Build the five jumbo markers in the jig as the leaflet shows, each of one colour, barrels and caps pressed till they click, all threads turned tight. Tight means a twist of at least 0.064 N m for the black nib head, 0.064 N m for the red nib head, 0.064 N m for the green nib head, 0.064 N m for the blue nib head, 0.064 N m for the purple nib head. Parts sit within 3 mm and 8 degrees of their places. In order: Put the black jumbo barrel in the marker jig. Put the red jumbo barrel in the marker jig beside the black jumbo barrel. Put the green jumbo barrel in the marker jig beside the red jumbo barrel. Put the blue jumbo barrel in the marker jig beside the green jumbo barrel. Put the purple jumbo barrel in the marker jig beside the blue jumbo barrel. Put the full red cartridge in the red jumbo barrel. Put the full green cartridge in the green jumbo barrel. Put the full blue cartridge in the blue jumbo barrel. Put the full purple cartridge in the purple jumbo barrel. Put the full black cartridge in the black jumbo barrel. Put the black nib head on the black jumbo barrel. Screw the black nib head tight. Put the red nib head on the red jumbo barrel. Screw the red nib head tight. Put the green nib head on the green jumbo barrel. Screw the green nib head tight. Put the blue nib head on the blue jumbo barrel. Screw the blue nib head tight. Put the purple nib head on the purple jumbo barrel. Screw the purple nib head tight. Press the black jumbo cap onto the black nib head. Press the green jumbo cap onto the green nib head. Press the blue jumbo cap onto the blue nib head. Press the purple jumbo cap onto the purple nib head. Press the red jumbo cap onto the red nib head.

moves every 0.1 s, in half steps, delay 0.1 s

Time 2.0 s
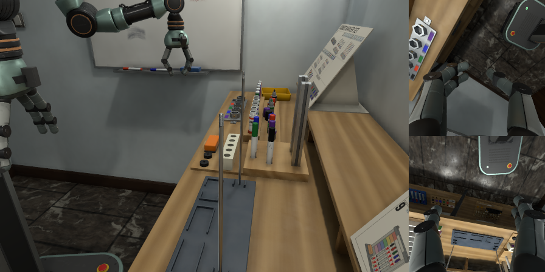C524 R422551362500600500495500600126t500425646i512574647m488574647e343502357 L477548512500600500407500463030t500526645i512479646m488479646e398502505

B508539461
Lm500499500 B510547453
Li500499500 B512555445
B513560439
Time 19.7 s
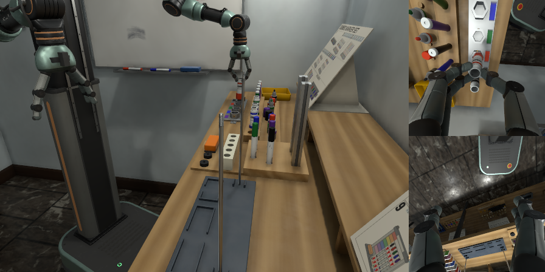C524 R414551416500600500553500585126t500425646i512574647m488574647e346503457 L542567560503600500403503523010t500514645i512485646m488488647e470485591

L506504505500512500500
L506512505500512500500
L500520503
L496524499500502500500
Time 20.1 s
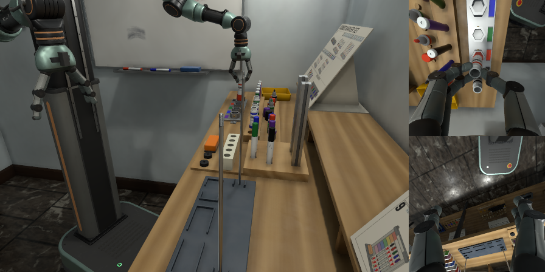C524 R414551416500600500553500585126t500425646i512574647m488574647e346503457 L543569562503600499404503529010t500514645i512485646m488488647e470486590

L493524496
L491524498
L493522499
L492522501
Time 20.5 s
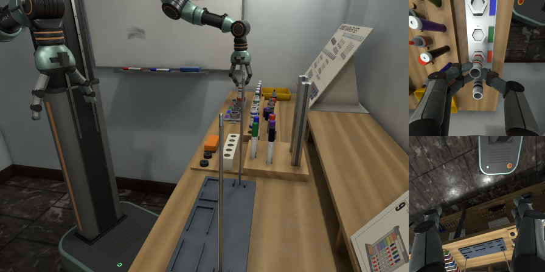C524 R413551416500600500553500585126t500425646i512574647m488574647e346502457 L543573561504600499405504530010t500514645i512485646m488488646e470489587

L492520501
Li500509497m500510497
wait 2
L494508500t500494498i500504499m500505499
L494504500t500499500i500501500m500501500
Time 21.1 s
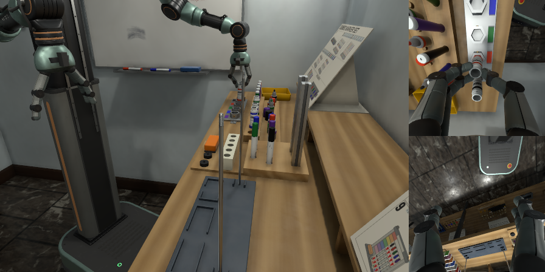C524 R413551416500600500553500585126t500425646i512574647m488574647e346502457 L542574561504600500405504530010t500514645i512485646m488488646e469490586

L494502500t500502500i500499500m500499500
L496496499t500503500i500497500m500497500
L498478490t500504500i500496500m500495500
L502460476t500507500i500492500m500490500
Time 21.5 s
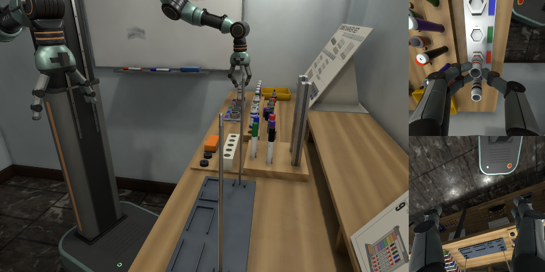C524 R414551416500600500553500585126t500425646i512574647m488574647e346503457 L542574561503600499405503530014t500516646i512483646m488487646e469489587

L510464445t500507500i500494500m500490500
L516480416500496500500i500497500m500493500
L517490399t500502500m500497500
L520492396500496500500
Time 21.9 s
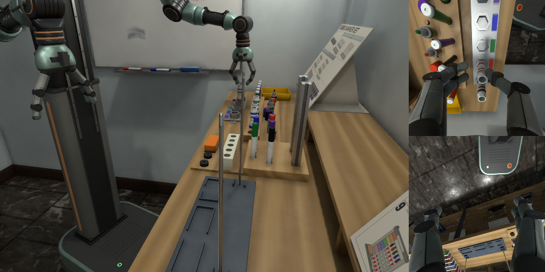C524 R413551417500600500553500585126t500425646i512574647m488574647e346503457 L544568550503600499404503528030t500524646i512477646m488477646e471492582

L521492397
L520490399501496498500
L517492409501496498500
L514498418500496500500
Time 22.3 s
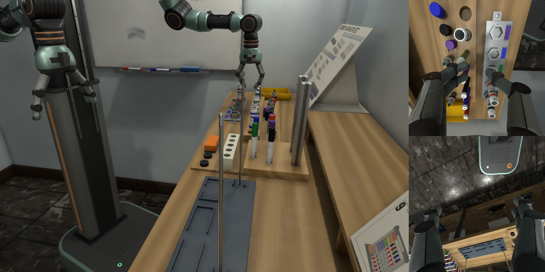C524 R414551416500600500553500585126t500425646i512574647m488574647e346503457 L549566528503600499403503526030t500524646i512477646m488477646e475500561

L511506441498496499500
L506512458
L501510480500498500500
hold
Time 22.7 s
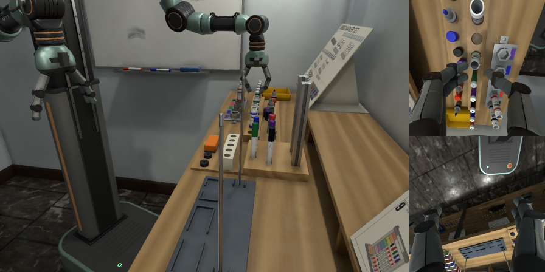C524 R414551416500600500553500585126t500425646i512574647m488574647e346502457 L552568515503600499403503523030t500524646i512477646m488477646e478501548

hold
L499498502
hold
L500500500t500495500i500504500m500503500
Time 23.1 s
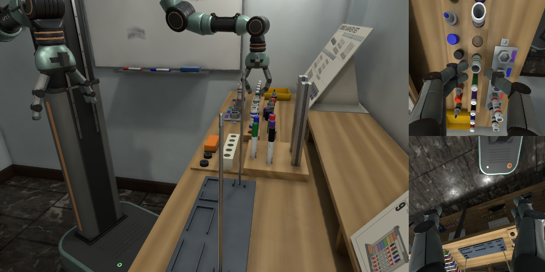C524 R413551416500600500553500585126t500425646i512574647m488574647e346502457 L552568514503600499403503523030t500524646i512477646m488477646e478501547

L499516502i500505500m500504500
L499532504t500495500
L499530504t500495500i500505500m500504500
L500516500500500497500t500495500i500505500m500504500
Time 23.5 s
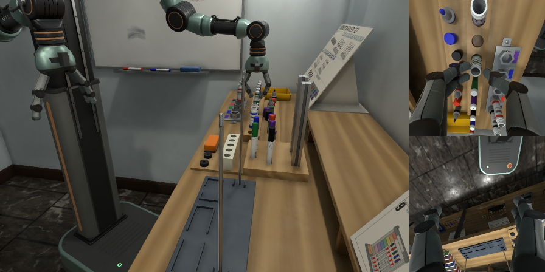C524 R414551416500600500553500585126t500425646i512574647m488574647e346502457 L553573514503600499403503523021t500519646i512481646m488480646e479501546

L498506499t500495500i500505500m500504500
L497500500t500495500i500505500m500504500
Lt500500499i500499500m500504501
Lt500497499i500502499m500501500
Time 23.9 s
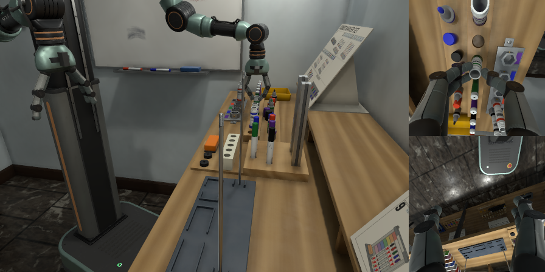C524 R413551416500600500553500585126t500425646i512574647m488574647e346502457 L553575514504600499403504523014t500515646i512485647m488483647e479501545

Lt500492496i500506497m500504498
Lt500487495i500509497m500507497
Lt500490496i500507497m500506497
Li500507498m500506498
